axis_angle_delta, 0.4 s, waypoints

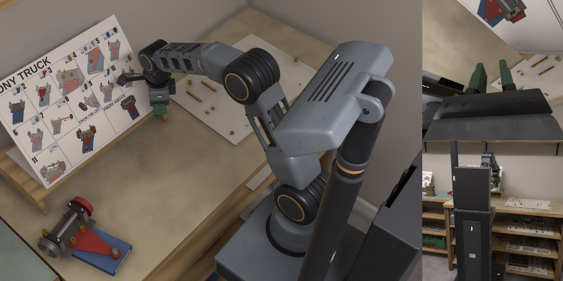R 569 -41 159, 4 0 -100, 72 -69 3, 28. Base. Camera -185 659 1186, 41 -51 -76, -78 -63 0

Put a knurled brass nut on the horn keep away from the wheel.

position: 2.5 -8.0 -1.5; rotation: -0.15 -0.01 0.99 26.9
base: 0.0 0.0 0.0
